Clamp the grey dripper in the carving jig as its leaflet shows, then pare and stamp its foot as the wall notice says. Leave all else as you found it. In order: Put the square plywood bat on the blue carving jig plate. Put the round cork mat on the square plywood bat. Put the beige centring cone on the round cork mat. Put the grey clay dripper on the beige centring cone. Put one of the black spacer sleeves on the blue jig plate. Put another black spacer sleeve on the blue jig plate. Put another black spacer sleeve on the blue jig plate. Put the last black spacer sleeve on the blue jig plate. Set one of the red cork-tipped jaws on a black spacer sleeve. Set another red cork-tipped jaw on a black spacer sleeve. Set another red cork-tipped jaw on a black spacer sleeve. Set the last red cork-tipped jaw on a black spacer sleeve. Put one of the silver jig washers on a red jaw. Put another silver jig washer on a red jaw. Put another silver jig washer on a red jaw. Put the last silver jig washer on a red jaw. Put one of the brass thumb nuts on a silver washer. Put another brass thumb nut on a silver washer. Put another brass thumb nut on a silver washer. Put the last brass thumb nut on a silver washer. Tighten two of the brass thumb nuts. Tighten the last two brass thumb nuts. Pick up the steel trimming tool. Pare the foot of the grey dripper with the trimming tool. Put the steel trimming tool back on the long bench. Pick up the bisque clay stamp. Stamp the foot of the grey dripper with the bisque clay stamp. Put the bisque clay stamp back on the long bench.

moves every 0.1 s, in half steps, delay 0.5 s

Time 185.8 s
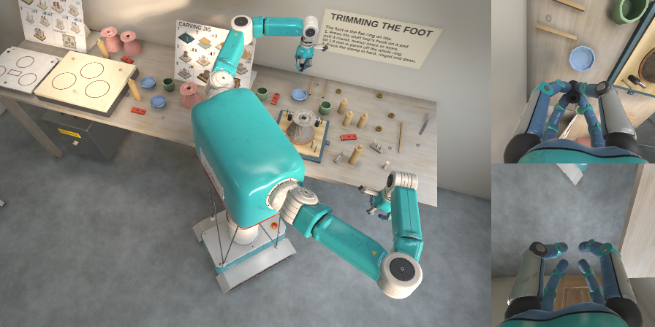C559 R619768362500600500592500540027t500480623i521500623m500520623r480500623e595709293 L569767540500600501563500422014t500513622i513500622m500486622r486500622e496716545

L512496372500544500500
L512498372498544500500
L509498373498542500500
L509498375500542500500
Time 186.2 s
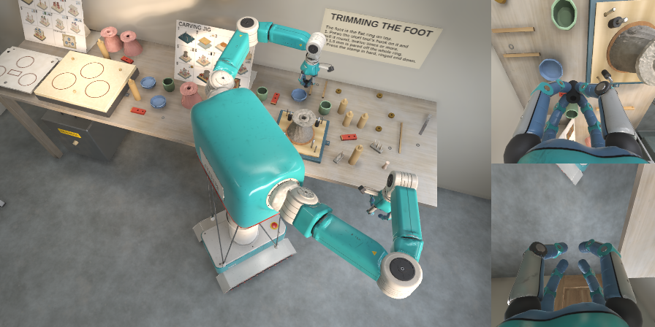C559 R619768362500600500592500540027t500480623i521500623m500520623r480500623e595709293 L571767513500600500536500407014t500513622i513500622m500486622r486500622e505717542

L509498373500542500500
L510502378500540500500i490501495r512501494
L508526402498534500500
L504550429498524500500
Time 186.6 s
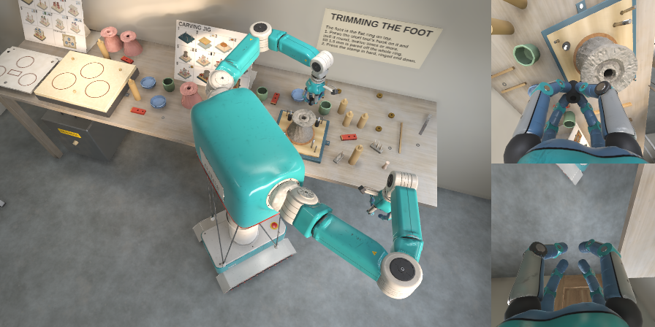C559 R619768362500600500592500540027t500480623i521500623m500520623r480500623e595709293 L574767486500600500504500400014t500513622i513500622m500486622r486500622e519718534

L501558464500512500500
L500550488
L498530500
hold
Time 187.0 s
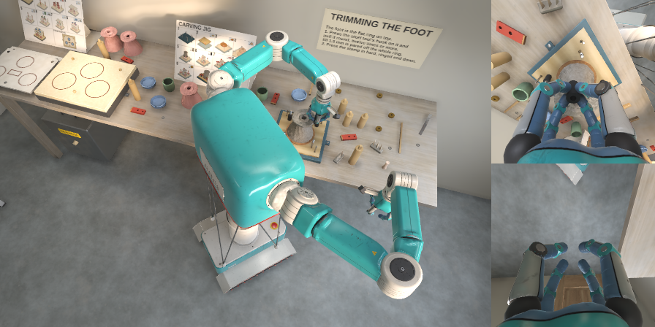C559 R619768362500600500592500540027t500480623i521500623m500520623r480500623e595709293 L576769461500600500475500403014t500513622i513500622m500486622r486500622e534720521

L498498500
hold
L500498500
L498508500
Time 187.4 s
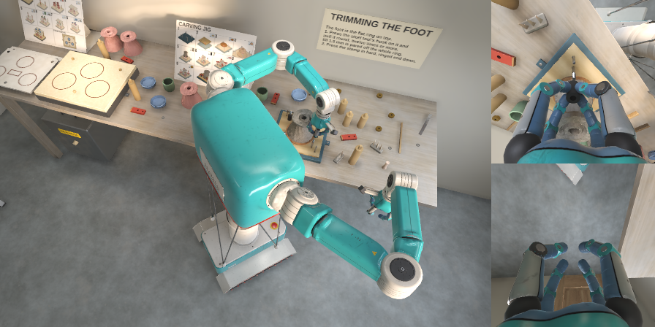C559 R619768362500600500592500540027t500480623i521500623m500520623r480500623e595709293 L576780456500600500470500405014t500513622i513500622m500486622r486500622e537726517

L496520497
L496522497
L498520500
L498526500
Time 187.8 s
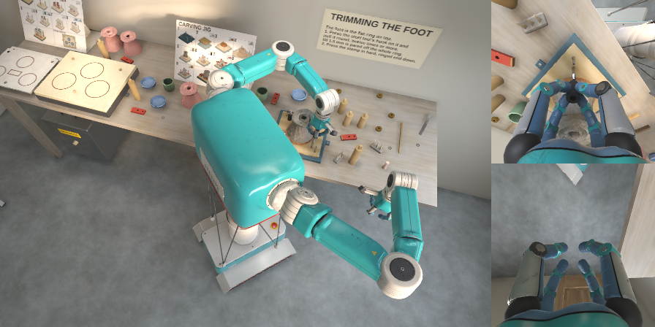C559 R619768362500600500592500540027t500480623i521500623m500520623r480500623e595709293 L576780456500600500470500405014t500513622i513500622m500486622r486500622e537726517

L498532500
L498536500
L498540500
L498542500
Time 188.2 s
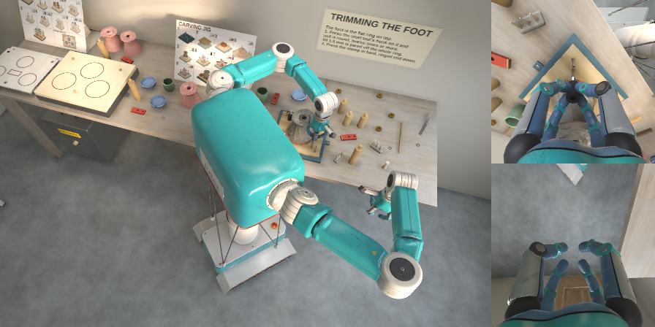C559 R619768362500600500592500540027t500480623i521500623m500520623r480500623e595709293 L576784456500600500470500405014t500513622i513500622m500486622r486500622e537728517

L498538500
L498532500i490501496r512501494
L498522500i490501496r512501494
L498510500i490501495r512501494
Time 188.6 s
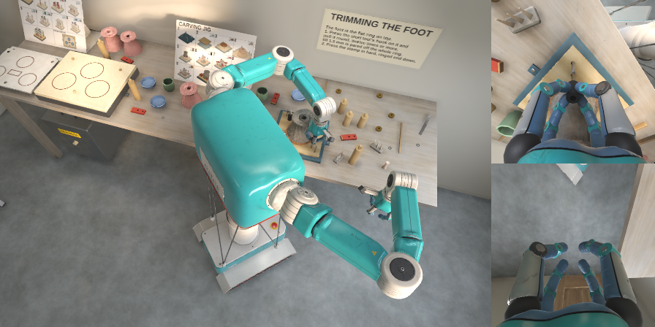C559 R619768362500600500592500540027t500480623i521500623m500520623r480500623e595709293 L576793456500600500470500404014t500513622i513500622m500486622r486500622e536733517

Li489501495r511501494
Li489501495r511501494
Li490501495r511501494
Lt500495498i492501497m500509496r509501496
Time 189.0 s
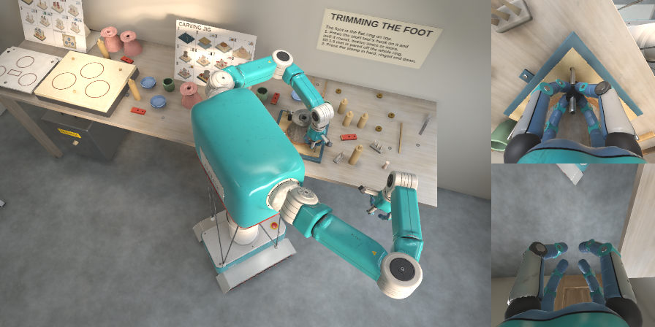C559 R619768362500600500592500540027t500480623i521500623m500520623r480500623e595709293 L576800456500600500470500404014t500513622i513500623m500486622r486500622e536737516

Lt500498499i497500499m500503499r503500499
Lt500501500i501500500m500499500r499500500
Lt500502500i502500500m500498500r498500500
Lt500503500i503500500m500497500r497500500
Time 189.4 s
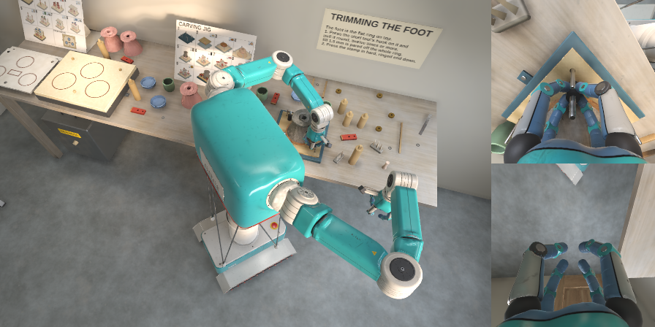C559 R619768362500600500592500540027t500480623i521500623m500520623r480500623e595709293 L576801456500600500470500404014t500513622i513500623m500486622r486500622e536738516

Lt500504500i504500500m500497500r497500500
Lt500503500m500497500r497500500
Lt500502500i504500500m500497500r497500500
Lt500502500
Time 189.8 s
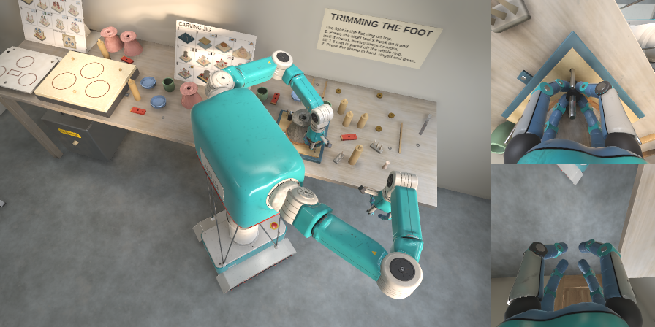C559 R619768362500600500592500540027t500480623i521500623m500520623r480500623e595709293 L576801456500600500470500404017t500515622i515500623m500484623r485500623e536738516

Lt500502501
hold
hold
L500474498t500509500i509500500m500491500r491500500
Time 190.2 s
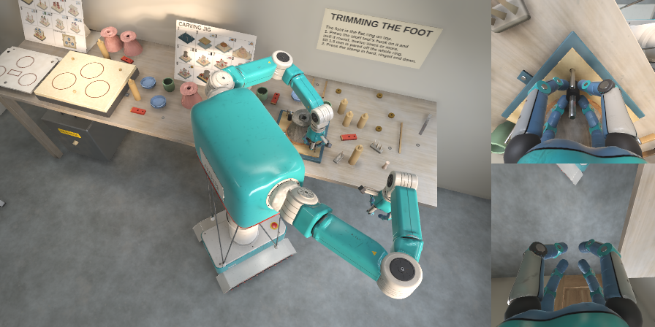C559 R619768362500600500592500540027t500480623i521500623m500520623r480500623e595709293 L576801456500600500470500404023t500518622i518500623m500482623r482500623e536738516

L501448496t500515500i515500500m500484501r484500501
L504418493
L504398489m500490500r490500500
L503382495
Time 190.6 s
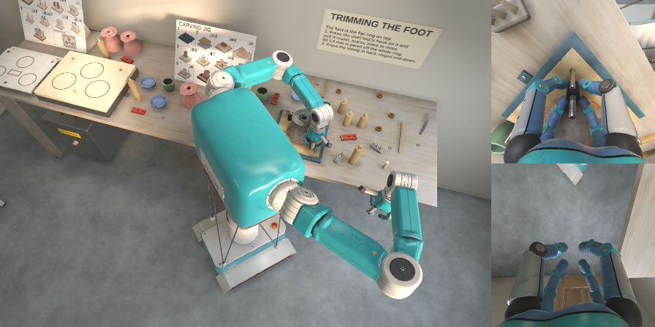C559 R619768362500600500592500540027t500480623i521500623m500520623r480500623e595709293 L576801456500600500470500404027t500521623i520500623m500480623r480500623e536738516

L496380507500498500500
L480402541500488502500
L462432576501480504500
L453464601501476504500
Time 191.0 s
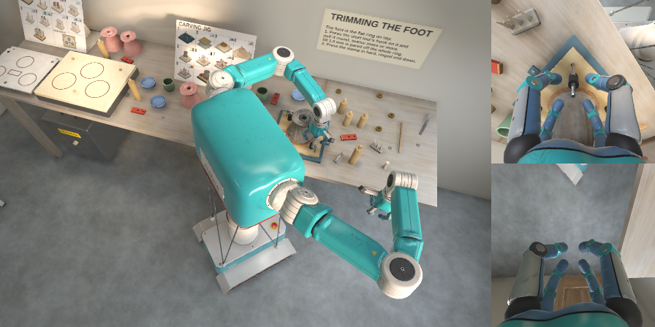C559 R619768362500600500592500540027t500480623i521500623m500520623r480500623e595709293 L577785455500600500470500404055t500535623i534500623m500466624r466500624e538729516

L449486610503472505500
L447496612503472507500
L447498610503472507500e408490561
L449498612503472505500e404486552
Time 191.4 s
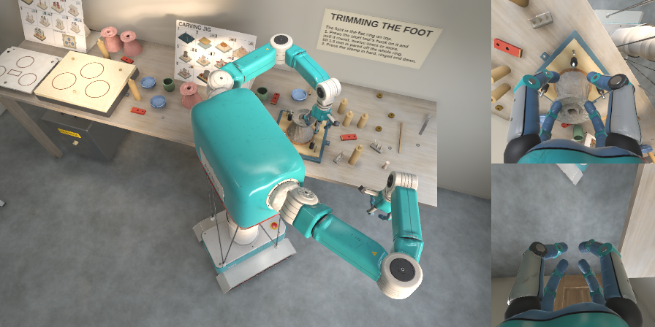C559 R619768362500600500592500540027t500480623i521500623m500520623r480500623e595709293 L573765463499600500478500403057t500535623i535500623m500465623r465500623e532718523

L449498612505472505500e403484544
L447498612505472505500
L447496612505472505500
L447498612505472505500
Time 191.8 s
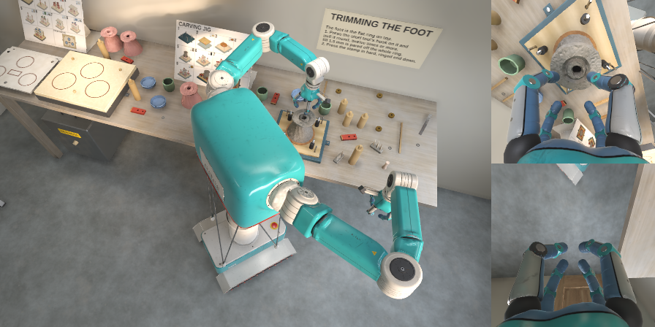C559 R619768362500600500592500540027t500480623i521500623m500520623r480500623e595709293 L563763484496600501495501400058t500535623i535500623m500464623r464500623e519716534

L450504608505472505500
L454520599505474503500
L460542586505478503500
L471564562504486503500
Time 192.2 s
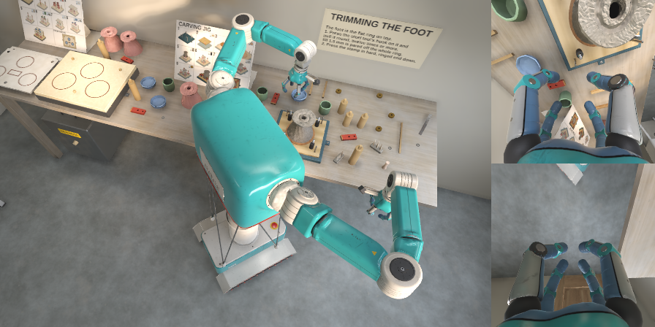C559 R619768362500600500592500540027t500480623i521500623m500520623r480500623e595709293 L552763508492600503516504401058t500535623i535500623m500464623r464500623e498713544

L483580535502492502500
L491586514502496500500
L495584503
L498570500
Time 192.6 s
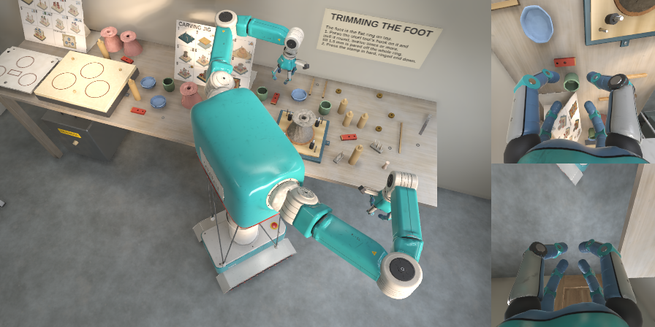C559 R619768362500600500592500540027t500480623i521500623m500520623r480500623e595709293 L542767530488599504536508407058t500535623i535500623m500464623r464500623e480712547

L498552498
L500526498
hold
L498498500
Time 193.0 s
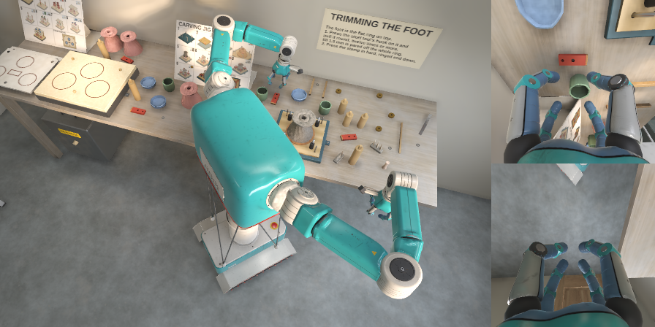C559 R619768362500600500592500540027t500480623i521500623m500520623r480500623e595709293 L539784538487599504541509409058t500535623i535500623m500464623r464500623e476717548

hold
L498498500500498500500
L500496500502484498500
L500496500504466499500e502492500
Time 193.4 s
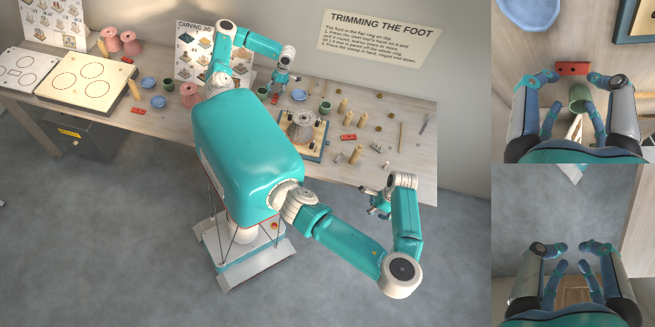C559 R619768362500600500592500540027t500480623i521500623m500520623r480500623e595709293 L539794537487599504541509409058t500535623i535500623m500464623r464500623e477723548

L500498500507448497500
L500498498509432496500
L498498498511422496500
L498496498511418496500
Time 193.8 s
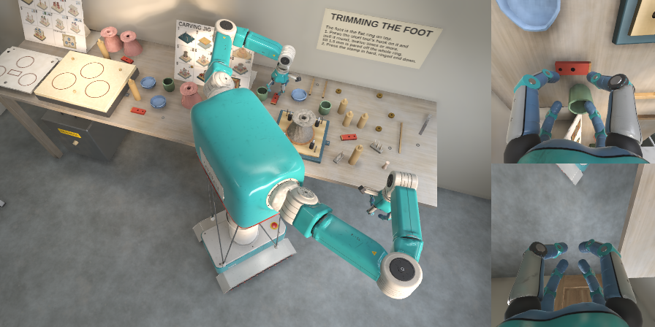C559 R619768362500600500592500540027t500480623i521500623m500520623r480500623e595709293 L539794537487599504545510411058t500535623i535500623m500464623r464500623e477723548

L498496498511418496500
L498498500513418496500
L500498500513416496500
L500500498511420496500
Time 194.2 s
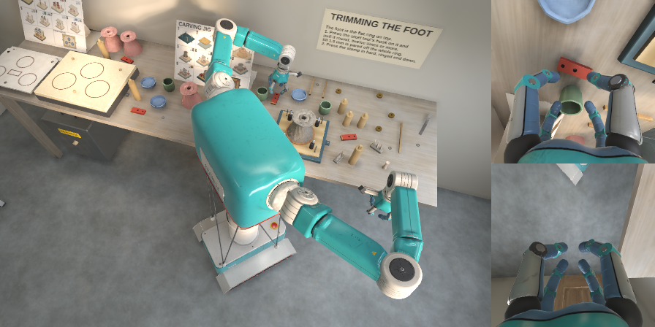C559 R619768362500600500592500540027t500480623i521500623m500520623r480500623e595710293 L539794537487599504580513442058t500535623i535500623m500464623r464500623e477722548

L498512498509430496500
L498526500509444498500
L498538500506466499500
L500542500502486498500
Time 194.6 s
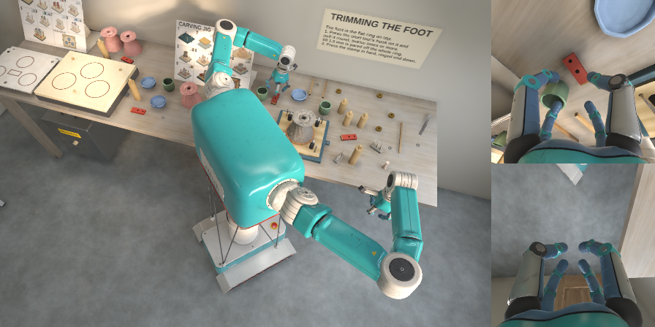C559 R619768362500600500592500540027t500480623i521500623m500520623r480500623e595710293 L539794537487599505599514492058t500535623i535500623m500464623r464500623e477723548

L498528500
L498508500
hold
hold
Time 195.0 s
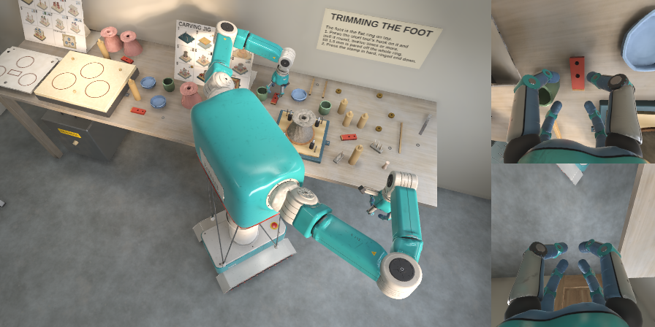C559 R619768362500600500592500540027t500480623i521500623m500520623r480500623e595710293 L539799537486599504591511540058t500535623i535500623m500464623r464500623e478726548

L500510500
L500522500
L498528500e511508498
L498524500e511506498
L500520500e504510499
